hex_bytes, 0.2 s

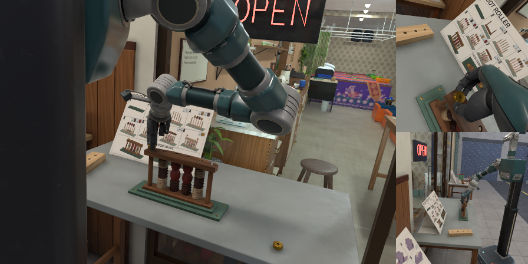R -121 328 926, -2 100 -3, -16 3 99, 18, tips 15 31 124, 24 64 125, 6 63 125, -10 42 56, -22 42 51. Base. Camera 504, 3 28 96, 100 -9 0

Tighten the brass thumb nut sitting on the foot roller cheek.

80380E8027FF821C35F5E800800800800800800800800800800800800800800800800800800
